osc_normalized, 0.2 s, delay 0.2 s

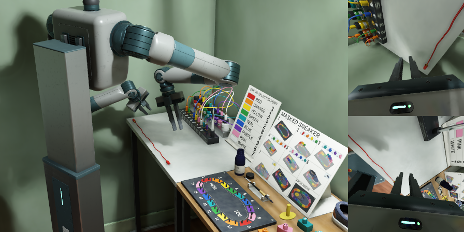R 396 -151 957, 0 -33 -94, 37 -88 31, 21. L 545 201 905, 68 19 -71, -73 14 -66, 21. Base. Camera -1036 -1377 1813, 69 61 -39, 66 -75 -1

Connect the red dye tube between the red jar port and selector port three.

[-0.167, -0.047, -0.080, -0.058, 0.238, 0.188, 0.66, -0.036, 0.120, -0.009, 0.233, 0.198, -0.056, 0.67, 0.000, 0.000, 0.000]
